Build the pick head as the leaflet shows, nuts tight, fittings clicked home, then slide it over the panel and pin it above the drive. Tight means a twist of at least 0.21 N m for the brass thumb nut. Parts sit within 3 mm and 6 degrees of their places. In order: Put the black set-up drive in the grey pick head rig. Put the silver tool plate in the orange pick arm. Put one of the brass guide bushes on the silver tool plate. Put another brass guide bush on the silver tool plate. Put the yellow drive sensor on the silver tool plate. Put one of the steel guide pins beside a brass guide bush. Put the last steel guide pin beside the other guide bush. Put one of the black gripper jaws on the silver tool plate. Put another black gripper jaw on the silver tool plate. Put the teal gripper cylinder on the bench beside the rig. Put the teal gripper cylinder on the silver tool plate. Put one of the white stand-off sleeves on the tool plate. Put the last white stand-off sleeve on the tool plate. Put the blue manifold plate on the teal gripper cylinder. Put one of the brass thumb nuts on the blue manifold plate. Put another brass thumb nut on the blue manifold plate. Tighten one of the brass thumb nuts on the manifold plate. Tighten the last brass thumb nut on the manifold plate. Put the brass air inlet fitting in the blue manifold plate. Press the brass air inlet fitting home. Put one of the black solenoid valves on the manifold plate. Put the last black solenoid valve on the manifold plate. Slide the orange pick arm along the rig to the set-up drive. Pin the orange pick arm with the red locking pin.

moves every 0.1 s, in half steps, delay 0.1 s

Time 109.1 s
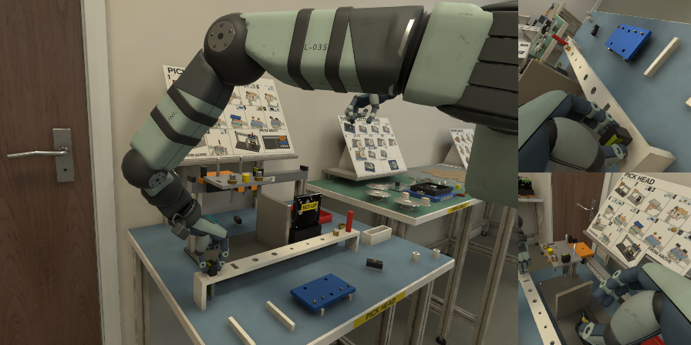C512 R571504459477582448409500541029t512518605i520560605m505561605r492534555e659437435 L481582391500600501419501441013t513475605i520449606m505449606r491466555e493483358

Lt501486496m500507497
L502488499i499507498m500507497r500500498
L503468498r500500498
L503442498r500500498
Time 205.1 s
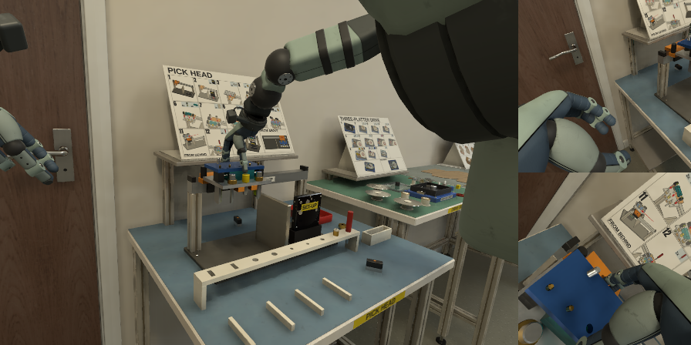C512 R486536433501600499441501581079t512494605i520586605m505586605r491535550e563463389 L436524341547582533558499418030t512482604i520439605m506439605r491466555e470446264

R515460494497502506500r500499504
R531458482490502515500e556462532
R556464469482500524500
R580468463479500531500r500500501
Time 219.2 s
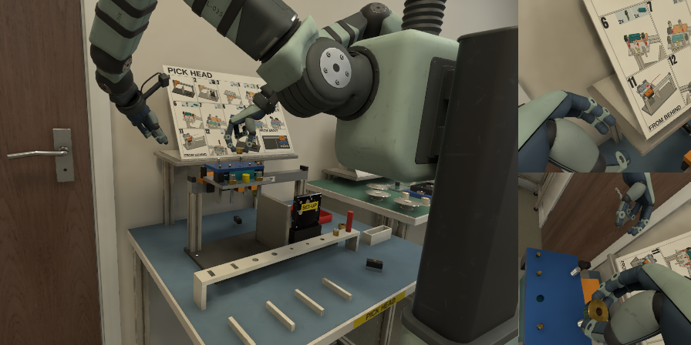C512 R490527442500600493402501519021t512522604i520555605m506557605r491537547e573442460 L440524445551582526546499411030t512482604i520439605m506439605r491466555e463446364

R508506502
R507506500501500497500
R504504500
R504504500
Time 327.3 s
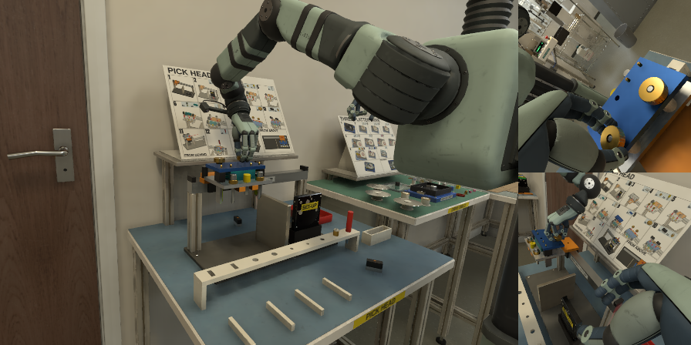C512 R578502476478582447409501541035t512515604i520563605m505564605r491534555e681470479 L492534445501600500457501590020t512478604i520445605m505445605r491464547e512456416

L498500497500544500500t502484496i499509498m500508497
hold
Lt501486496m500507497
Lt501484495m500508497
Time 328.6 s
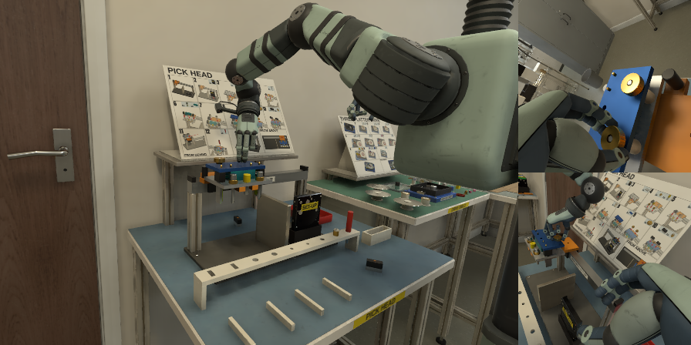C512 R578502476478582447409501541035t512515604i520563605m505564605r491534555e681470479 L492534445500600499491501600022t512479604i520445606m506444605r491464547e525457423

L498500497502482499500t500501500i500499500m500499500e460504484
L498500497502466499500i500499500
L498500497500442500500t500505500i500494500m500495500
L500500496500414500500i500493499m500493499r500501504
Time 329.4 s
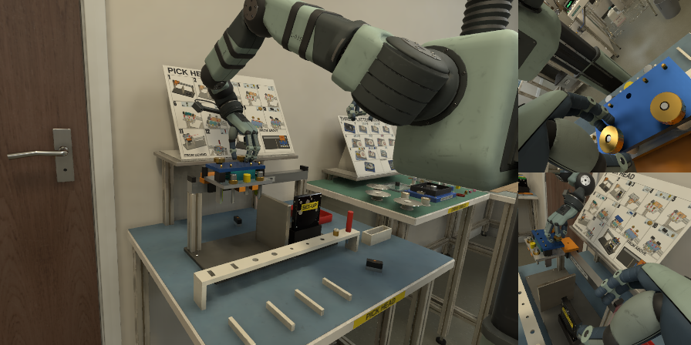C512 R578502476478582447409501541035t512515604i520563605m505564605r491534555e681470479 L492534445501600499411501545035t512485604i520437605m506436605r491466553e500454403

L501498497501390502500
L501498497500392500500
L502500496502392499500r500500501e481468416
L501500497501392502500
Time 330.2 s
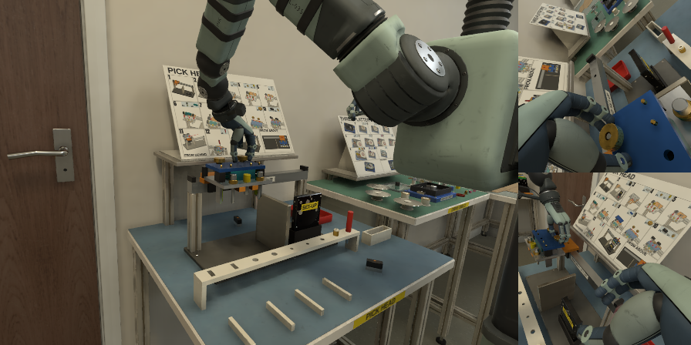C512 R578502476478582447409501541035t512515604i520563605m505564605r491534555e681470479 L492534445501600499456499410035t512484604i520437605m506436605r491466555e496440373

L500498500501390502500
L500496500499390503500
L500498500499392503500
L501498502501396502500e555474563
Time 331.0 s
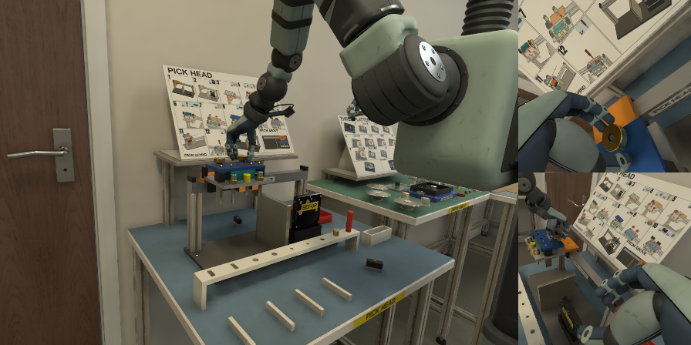C512 R578502476478582447409501541035t512515604i520563605m505564605r491534555e680470479 L491534445501600499587499451035t512484604i520437605m506436605r491466555e520429392

L502500499500390500500
L501500497500388500500
L501500497500390500500
L501500497500390500500
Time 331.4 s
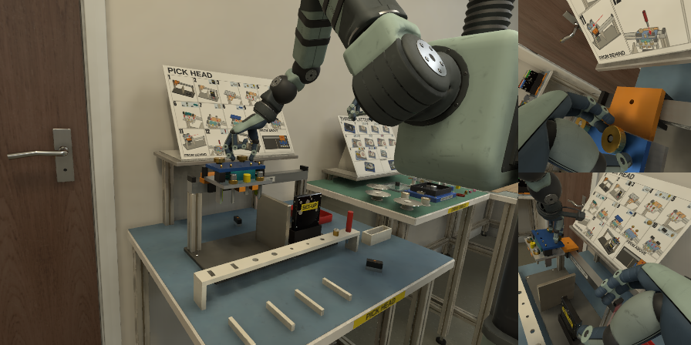C512 R578502476478582447409501541035t512515604i520563605m505564605r491534555e680470479 L492534445501600499598499518035t512484604i520437605m506436605r491466555e528433404

L502500496500394500500
L502500496500414500500
L502500496500436500500
L500500496499458498500
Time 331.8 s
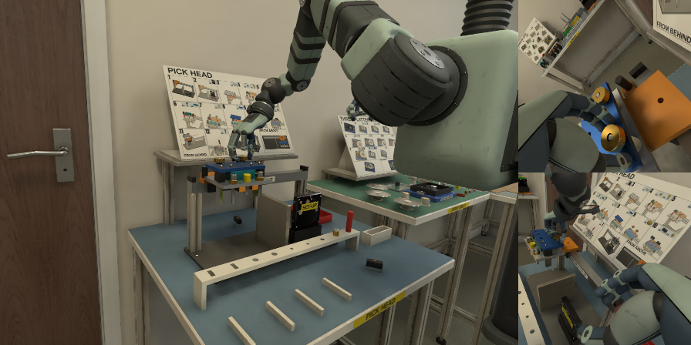C512 R578502476478582447409501541035t512515604i520563605m505564605r491534555e680470479 L492534445500600500561500579035t512484604i520437605m506436605r491466555e529445417

L500500496499474498500
L500500496500488500500
L500500496500496500500
hold
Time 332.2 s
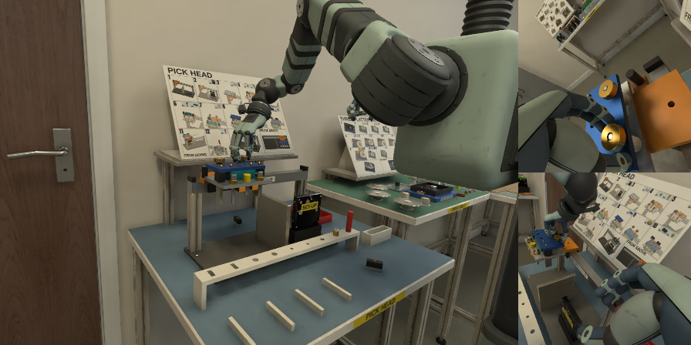C512 R578502476478582447409501541035t512515604i520563605m505564605r491534555e681470479 L492534445501600499551500586035t512484604i520437605m506436605r491466555e529447419

hold
hold
hold
L500500496
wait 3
L498498497t501496500i500503500m500503500
Lt501495500i500506500m500504500
Li500504500m500504500
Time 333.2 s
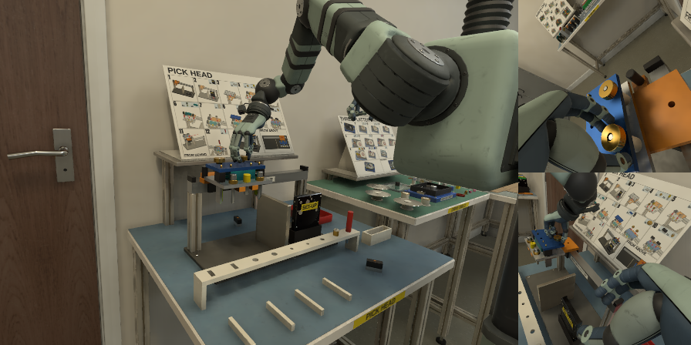C512 R578502476478582447409501541035t512515604i520563605m505564605r491534555e681470479 L492534445501600499551500586034t512484604i520437605m506437605r491466555e529447419

L500498496500504500500t500496500i500504500m500504500
L500498496500520500500t500496500i500504500m500504500
L500498496500542500500t500501500m500504500
L499500494500574500500t500499499i499499500m499500500
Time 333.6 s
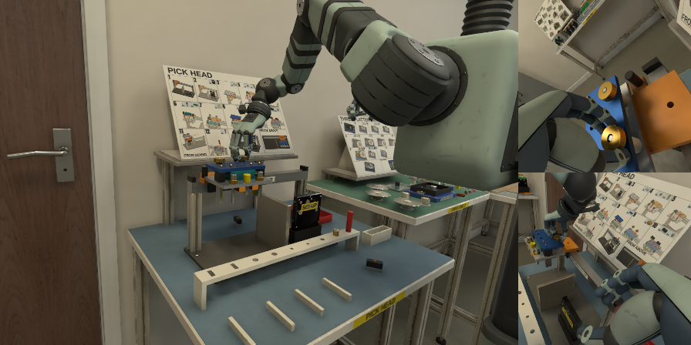C512 R578502476478582447409501541035t512515604i520563605m505564605r491534555e681470479 L491534445501600499556500583024t513480605i520443605m506442605r491466555e529446418

L497500495503598501500t500492498i499501499m500501499r500500499
L498498497503610501500t501485496i499504499m500504498r500500497
L498498497502612499500t501482496i499507499m500506498
L497500495500614500500e468460433
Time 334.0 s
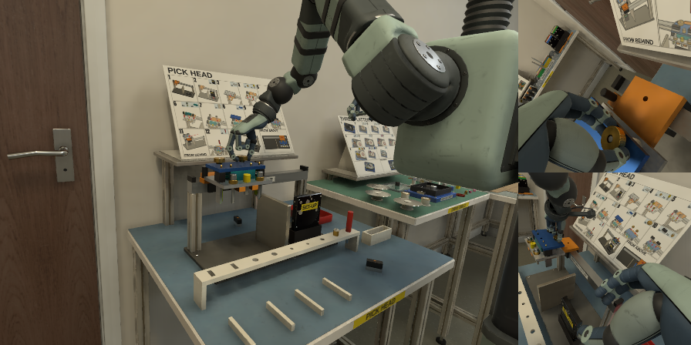C512 R578502476478582447409501541035t512515604i520563605m505564605r491534555e681470479 L492534445501600499594499533021t514478604i520444604m505444604r491466554e529436409

L497500495500614500500i499506498m499507498r500500498
L494500494502610499500t498485495r500500498
L494500494502608499500i499507498m500507498r500500498
L494502494500606500500r500500498e424504410
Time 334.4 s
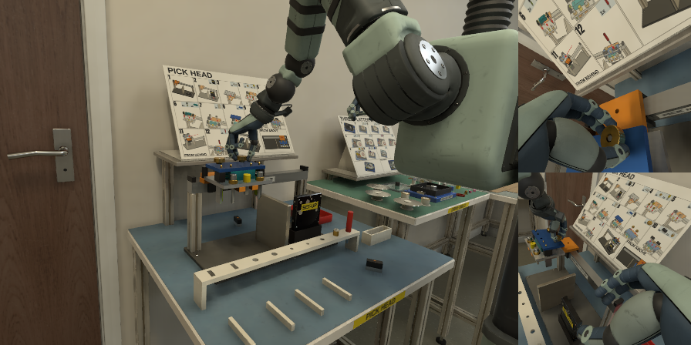C512 R578502476478582447409501541035t512515604i520563605m505564605r491534555e680470479 L492534445501600499584498446019t515476604i519445605m505444604r491466551e516429388

L494502494500604500500e444508428
L495502496502606499500r500499498e442520437
L495502496502610499500
L494502494501614497500
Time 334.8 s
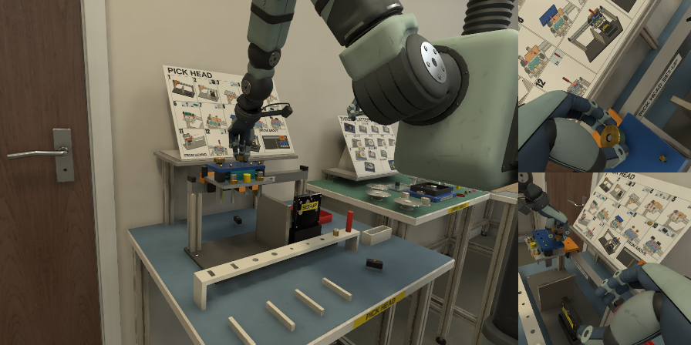C512 R578502476478582447409501541035t512515604i520563605m505564605r491534555e681470479 L492534445501600499525499403019t515476604i519445605m505444605r491465549e504433374

L494502494499616498500t497485495i500506498r500499498
L495502496500614500500
L495502496500614500500
L495500496500614500500
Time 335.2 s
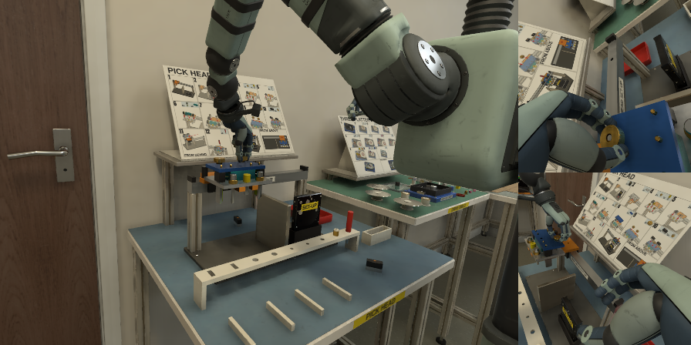C512 R578502476478582447409501541035t512515604i520563605m505564605r491534555e680470479 L492534445501600499456500410019t514476604i520445605m505444605r491464547e497439375

L495500496499614498500
L495500496499614498500
L495500496500614500500
L498500497500614500500
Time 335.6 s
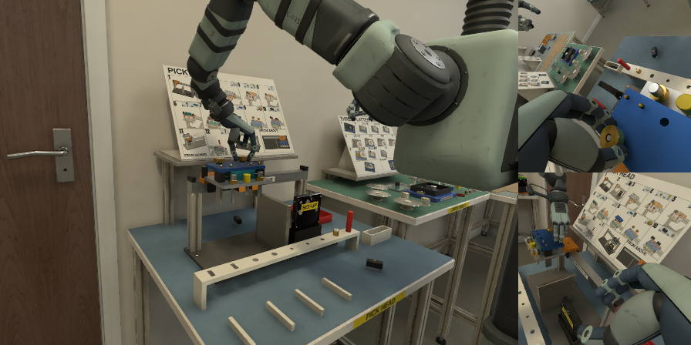C512 R578502476478582447409501541035t512515604i520563605m505564605r491534555e681470479 L492534445501600500404501471019t513476604i520445605m505443605r491464547e495447388

L498500497498614501500t499487496m500509497
L498500497498614501500
L498500497498614501500
L500500496498612501500t500489497i499505499m500508497
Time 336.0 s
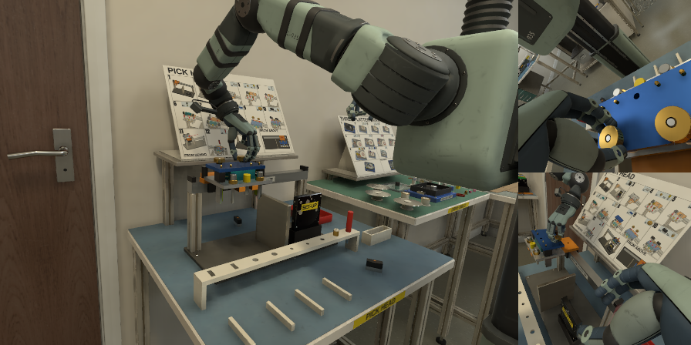C512 R578502476478582447409501541035t512515604i520563605m505564605r491534555e681470479 L492534445501600500419501558019t512476604i520445604m505443605r491464547e502456408

L500500496500612500500t500492498i499503500m500507498e583508574
L500500496500598500500t500491498
L501500497501574502500m500506498
L500500496500544500500
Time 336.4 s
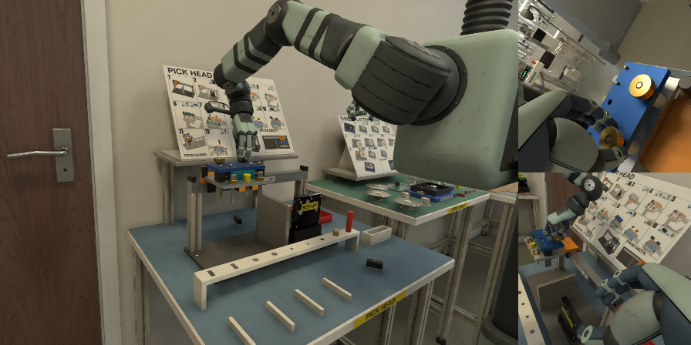C512 R578502476478582447409501541035t512515604i520563605m505564605r491534555e681470479 L492534445501600499473501596019t512477604i520445605m505444605r491464547e516457419

L500500496500518500500
hold
hold
L500500496500498500500m500505498
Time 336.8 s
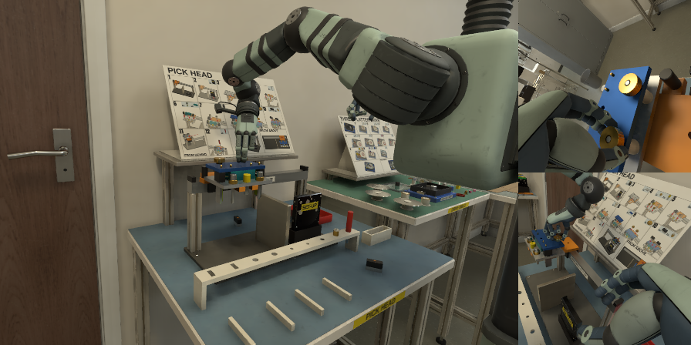C512 R578502476478582447409501541035t512515604i520563605m505564605r491534555e681470479 L492534445501600499493501600019t513477604i520445605m505444605r491464547e523458423

L500500496500496500500t500496499i500501499m500502499
L500500496500492500500t500501500i500499500m500499500
L499500494500488500500
L499500494500474500500t500501500i500499500
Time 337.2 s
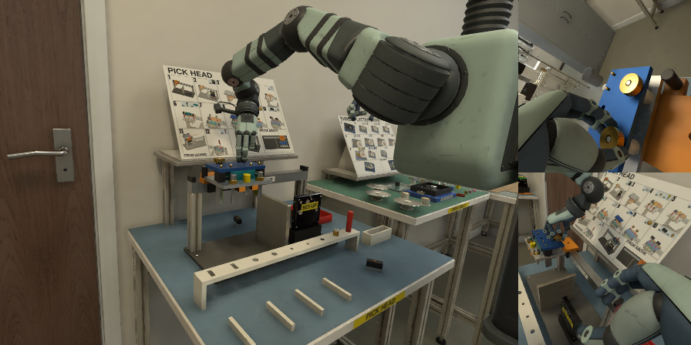C512 R578502476478582447409501541035t512515604i520563605m505564605r491534555e681470479 L492534445501600499490501599021t513478604i520445605m505443605r491464547e522458422

L500500496500456500500t500501500i500499500m500499500
L500500496500428500500t500502500i500498500m500498500
L499500494500404500500t500506500i500494500m500494500r500501501
L499498494500392500500t500505500i500493500m500494500r500501504
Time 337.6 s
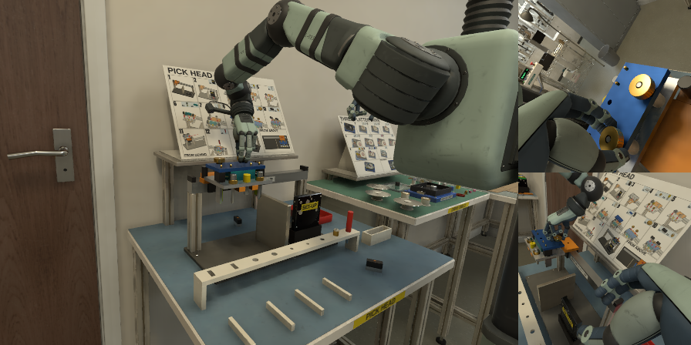C512 R578502476478582447409501541035t512515604i520563605m505564605r491534555e681470479 L492534445501600499451502587025t512480604i520443605m506441605r491464547e507457412

L500498496501390502500i500495500m500497500
L501498497501390502500r500501505
L502500496500392500500r500501505
L502500496500392500500
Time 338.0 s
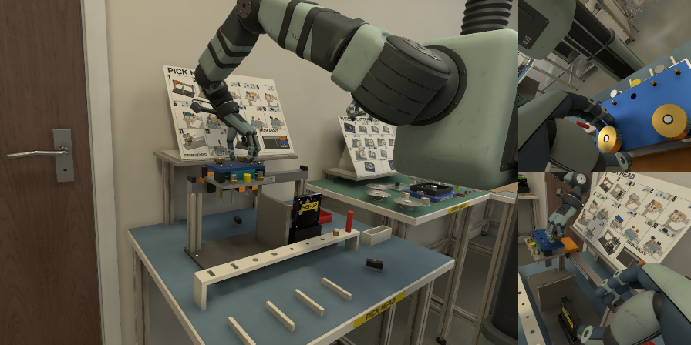C512 R578502476478582447409501541035t512515604i520563605m505564605r491534555e681470479 L491534445501600499404501526035t512484604i520437605m506437605r491466552e497452397

L501500497500392500500
L501498497501390502500r500500501e488462419
L501500497501390502500
L501500497501392502500
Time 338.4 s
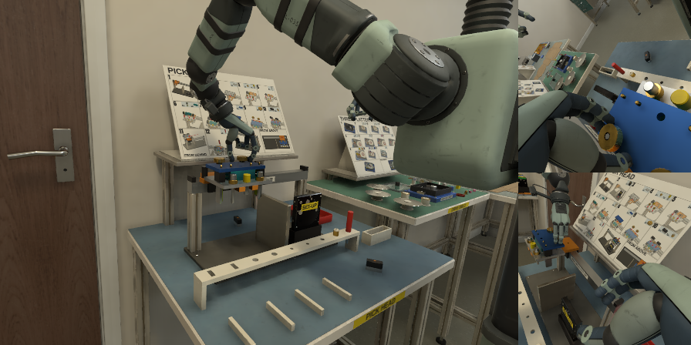C512 R578502476478582447409501541035t512515604i520563605m505564605r491534555e681470479 L491534445501600499409500459035t512485604i520437605m506437605r491466555e494446385

L499500498500392500500
L500500500500390500500
L500500500499390503500
L500500500499390503500
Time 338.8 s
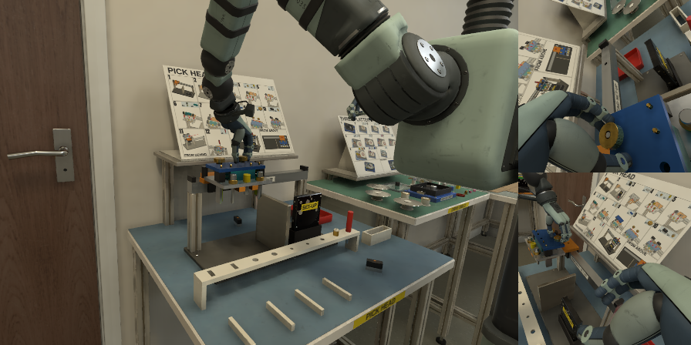C512 R578502476478582447409501541035t512515604i520563605m505564605r491534555e681470479 L491534444502600499475499403035t512485604i520437605m506437605r491466555e498437371

L500498500499390503500
L501498502501394502500e557468555
L501498502501398502500e551482563
L501498502501400502500
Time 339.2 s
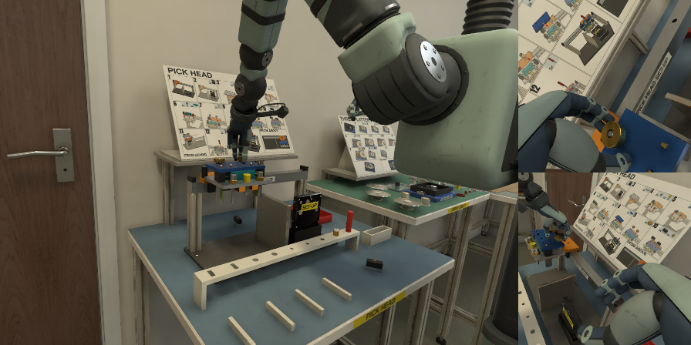C512 R578502476478582447409501541035t512515604i520563605m505564605r491534555e680470480 L491534444501600499542498409035t512485604i520437605m506437605r491466555e507431377

L500496500501400502500
L503498501500396500500e578506598
L503498501500392500500
L502500499500388500500
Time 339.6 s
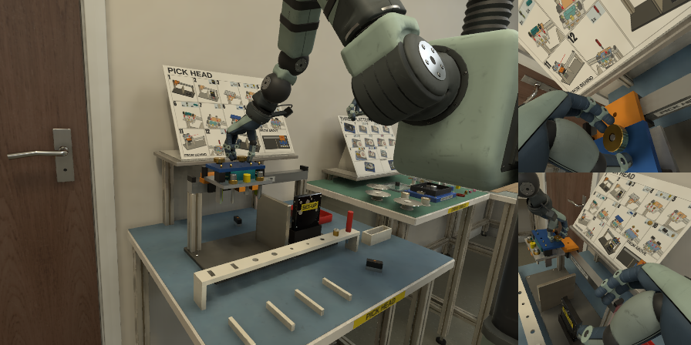C512 R578502476478582447409501541035t512515604i520563605m505564605r491534555e680470479 L492534445502600499595498468035t512485604i520437605m506437605r491466555e524430399

L501500497498388501500
L500500496498388501500
L501500497500390500500
L502500496500404500500
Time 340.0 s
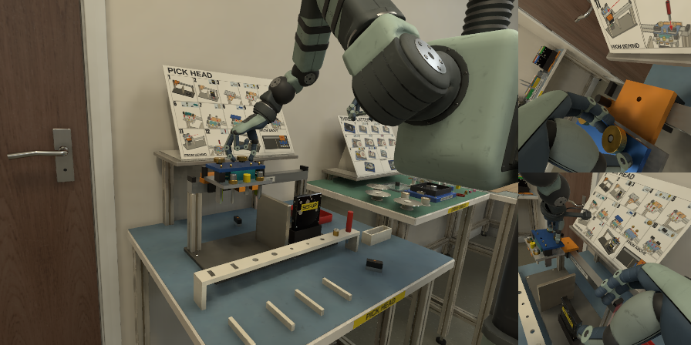C512 R578502476478582447409501541035t512515604i520563605m505564605r491534555e680470479 L491534445501600499593500536035t512485604i520437605m506437605r491466555e529437409

L502500496500424500500
L500500496500448500500
L500500496500464500500
L500500496500480500500
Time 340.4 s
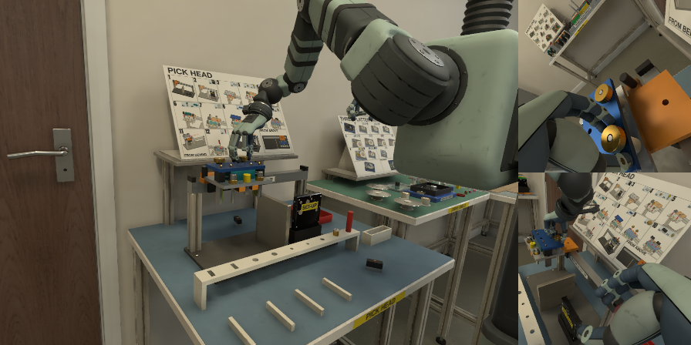C512 R578502476478582447409501541035t512515604i520563605m505564605r491534555e681470479 L491534445501600499559500581035t512485604i520437605m506437605r491466555e529446417

hold
L501500497500498500500
hold
hold
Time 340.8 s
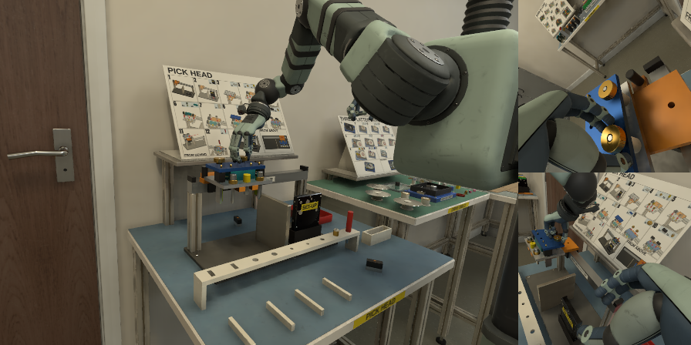C512 R578502476478582447409501541035t512515604i520563605m505564605r491534555e681470479 L492534445501600499551500586035t512485604i520437605m506437605r491466555e529448419

L498498497t500496500i500503500m500503500
Lt500495500i500504500m500504500
L500498496m500504500
L500498496t500496500i500504500m500504500
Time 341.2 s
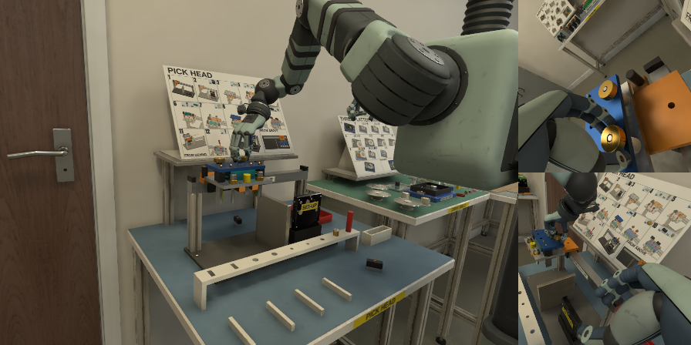C512 R578502476478582447409501541035t512515604i520563605m505564605r491534555e681470479 L491534445501600499551500586028t512481604i520440605m506440605r491466555e529448419

L500498496500512500500t500496500i500504500m500504500
L500498496500530500500t500496500m500504500
L500498496500556500500t500499500i500499500m499500500
L498500497502582499500t500493498i500501499m500502499
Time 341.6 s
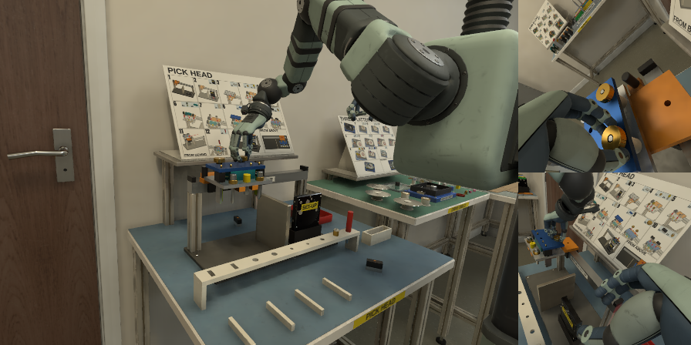C512 R578502476478582447409501541035t512515604i520563605m505564605r491534555e681470479 L491534445501600499563500578023t513479605i520443605m505444605r491466555e529446418

L500500496502598499500t500487496i499505499m500505498r500500498
L499498494500602500500t501483495i499507499m500507498
L497498495500604500500m500507498r500500498
L497500495502604499500t499484495i499507498m500508497r500500498
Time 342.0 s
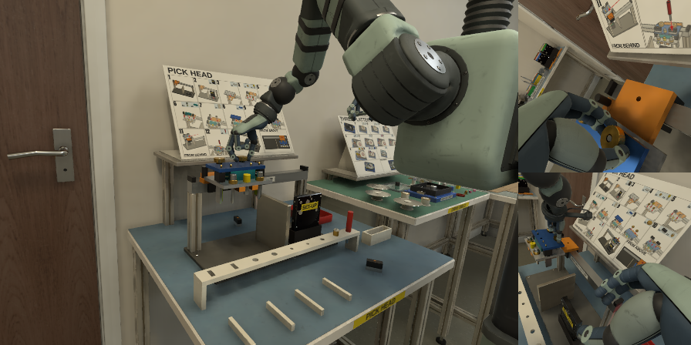C512 R578502476478582447409501541035t512515604i520563605m505564605r491534555e681470479 L492534445501600499598499520020t515477604i520445605m505444605r491466553e529436408

L497500495502604499500r500500498
L496500493502604499500r500500498e435482420
L496500493501590502500r500500498e426494421
L494500494501570502500e435504432
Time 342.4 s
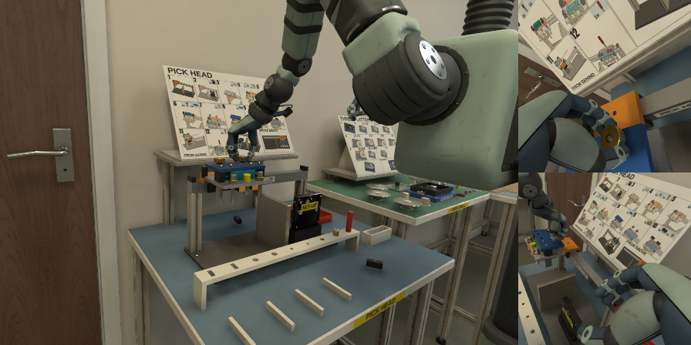C512 R578502476478582447409501541035t512515604i520563605m505564605r491534555e680470479 L492534445501600499586498449019t515477604i520445605m506445605r491466551e521429394

L495500496500544500500r500499498e459506457
L495498496500520500500
hold
Lm499507498r500499498
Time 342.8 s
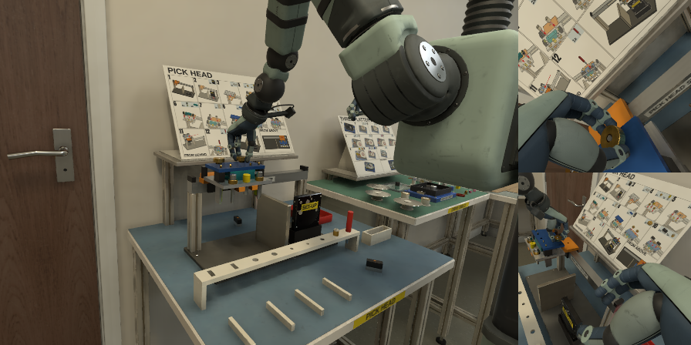C512 R578502476478582447409501541035t512515604i520563605m505564605r491534555e681470479 L492534445501600499570499428019t515477604i520445605m506445605r491465549e513430384

Lt498485496i500505499
Lt499493498i500503499m500503499r500500499
L497500495500496500500t501500500i499500500m501500500r500501501
L497500495500494500500t500501500i499499500m501499500
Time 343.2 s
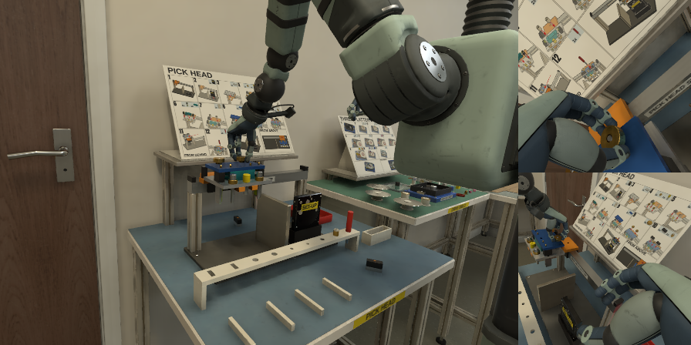C512 R578502476478582447409501541035t512515604i520563605m505564605r491534555e681470479 L492534445501600499570499429020t515478604i520445605m505444605r491465548e513430384

L498500497500492500500
L498500497500482500500t499500500i500499500m500499500
L498500497500468500500t500501500i500498500m500498500
L501498497500446500500t499505500i500494500m500495500r500500501
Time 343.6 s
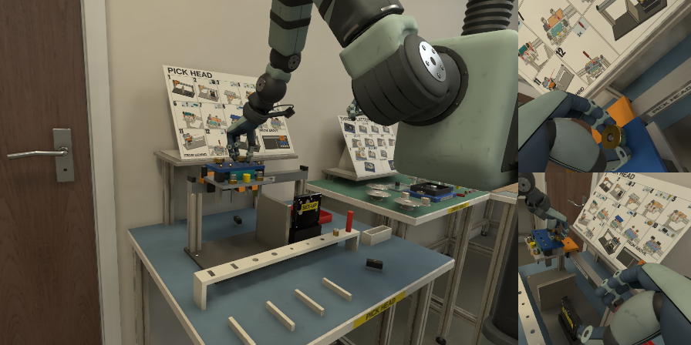C512 R578502476478582447409501541035t512515604i520563605m505564605r491534555e681470479 L491534444501600499577499436024t515480605i519443605m506443605r491465549e514429386

L502498499500424500500t498506500i501493500m500495500r500500504
L502498499500410500500i501495500m499496500r500501505
L502500499500406500500t498502500i500499500r500501505
L501500497500404500500t499500500
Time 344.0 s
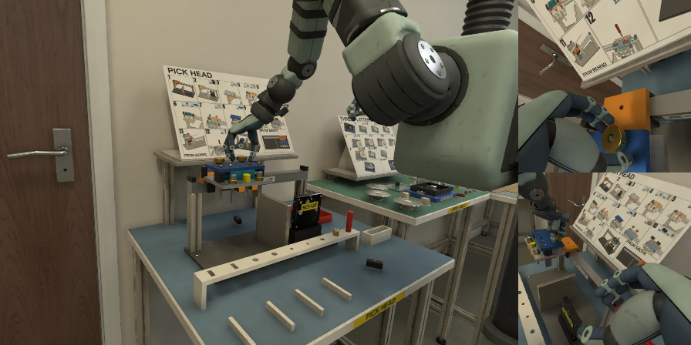C512 R578502476478582447409501541035t512515604i520563605m505564605r491534555e680470479 L491534445501600499599499486035t514485605i520436605m505438605r491466553e525431399

L500500496500404500500m500499500
L500500496500404500500r500500501
L502500496500406500500
L502500496498418501500
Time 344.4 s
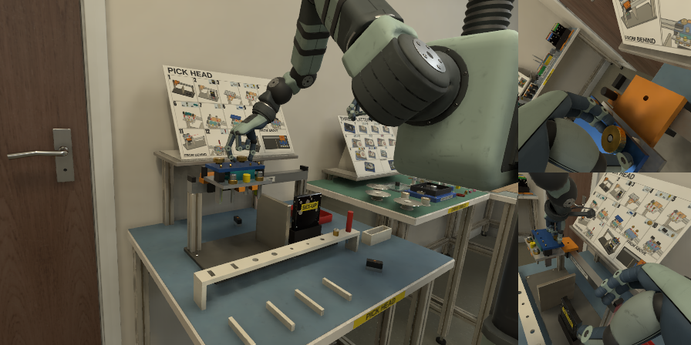C512 R578502476478582447409501541035t512515604i520563605m505564605r491534555e680470479 L491534445501600500585499552035t513485605i520437605m505437605r491467555e529438410

L501500497500436500500
L501500497500454500500
L500500496499468498500
L500500496499482498500
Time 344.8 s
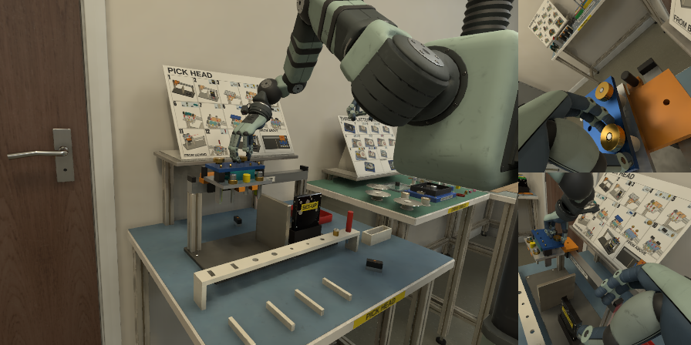C512 R578502476478582447409501541035t512515604i520563605m505564605r491534555e681470479 L492534445500600499556500583035t513485605i520437605m505437605r491467555e529446417

L500500496500492500500
hold
hold
hold
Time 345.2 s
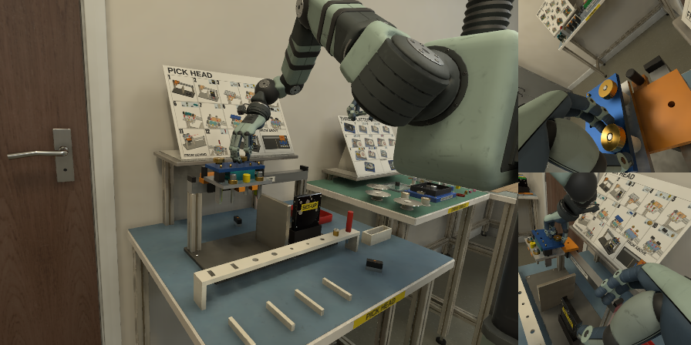C512 R578502476478582447409501541035t512515604i520563605m505564605r491534555e681470479 L492534445501600499550500586035t513485605i520437605m505437605r491467555e529448419

hold
L498498497t500497500i500502500m500503500
Lt500495500i500504500m500505500
Lt499495500
L500498496500504500500t499495500i500504500m500505500
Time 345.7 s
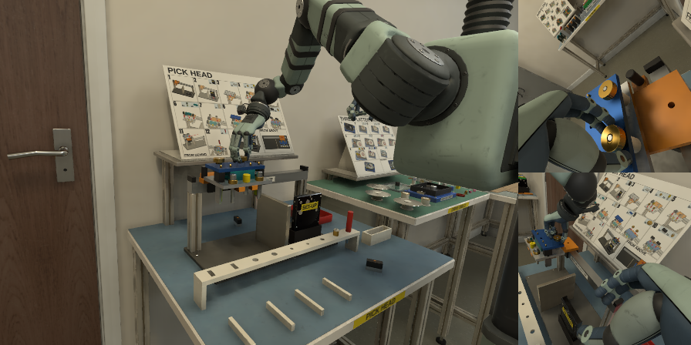C512 R578502476478582447409501541035t512515604i520563605m505564605r491534555e681470479 L491534445501600499551500586027t513481605i520440605m505441605r491467555e529448419

L500498496500520500500t500496500i500504500m500505500
L500498496500542500500t500496500
L500498496500574500500t500499500m500501500
L498498497502598499500t500493498m500502499
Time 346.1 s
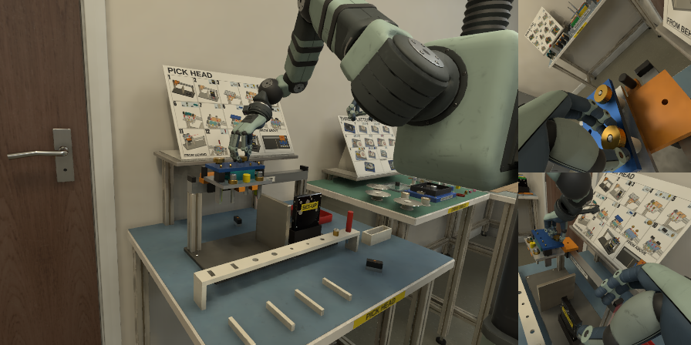C512 R578502476478582447409501541035t512515604i520563605m505564605r491534555e681470479 L491534445501600499574501567022t514479605i520444605m505444605r491467555e530442415

L500500496502610499500t500486496i500504499m500505498r500500498
L497500495502614499500t500482494i499506498m500507497
L497500495500614500500t499483495m500507497r500500497
L497498495500610500500t498483495i499507498m500508497e453468428
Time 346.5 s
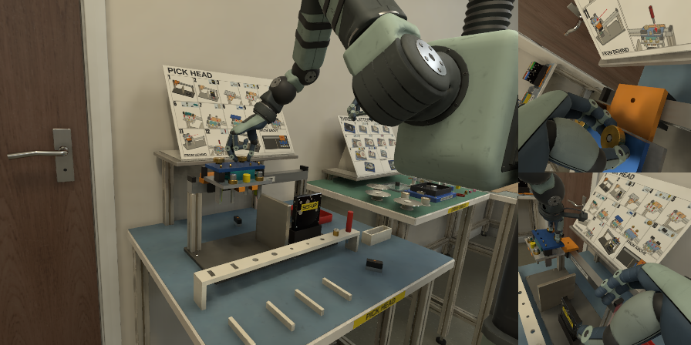C512 R578502476478582447409501541035t512515604i520563605m505564605r491534555e681470479 L492534445501600499600499504019t515477604i520445605m505445605r491466554e529434406

L497498495502590499500r500500498
L495500496503566501500r500500498
L495498496501536502500i499506499r500500498
hold
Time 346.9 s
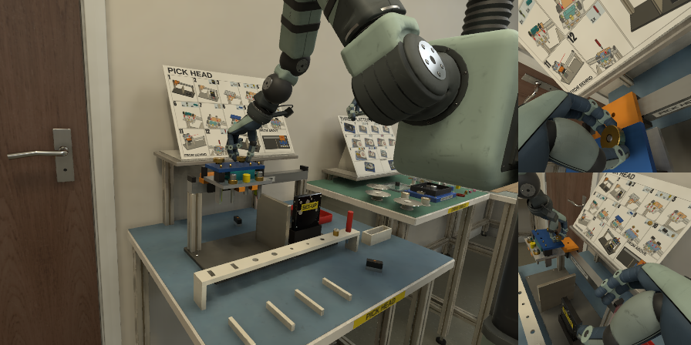C512 R578502476478582447409501541035t512515604i520563605m505564605r491534555e680470479 L492534445501600499585499447019t514477604i520445605m506445605r491466551e519429391

L495500496500502500500r500499498
hold
hold
L495500496500496500500t498487497i500504499m500506498r500500499
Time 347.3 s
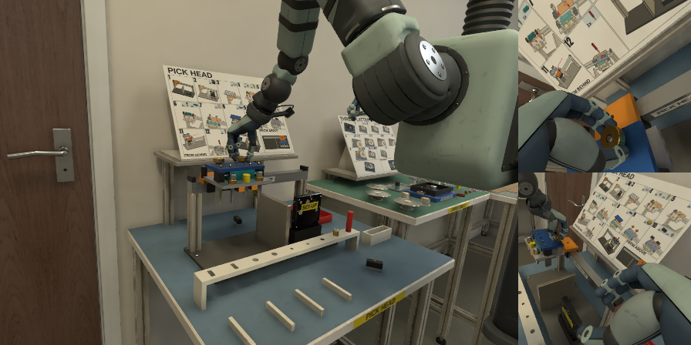C512 R578502476478582447409501541035t512515604i520563605m505564605r491534555e681470479 L492534445501600499584499446019t514477604i519445605m506445605r491466549e518429391

Lt499496499i500502499m500502499r500501500
L495500496500492500500t500501500i500499500m500499500r500500501
L497500495500488500500r500500501
L498498497500474500500i500499500m500499500
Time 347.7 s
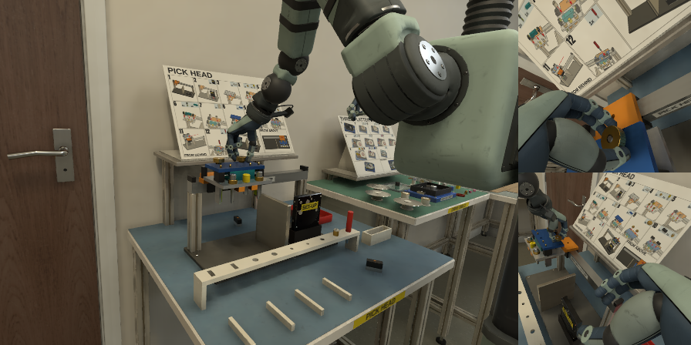C512 R578502476478582447409501541035t512515604i520563605m505564605r491534555e680470479 L491534445501600499587499451023t514480605i520444605m506444605r491466549e519429392

L498500497500458500500t499500500i500499500m500499500
L499500498500432500500t500502500i500497500m500497500
L501498497500412500500t500505499i500493500m500494500r500500502
L502498499498400501500t499505499r500500504
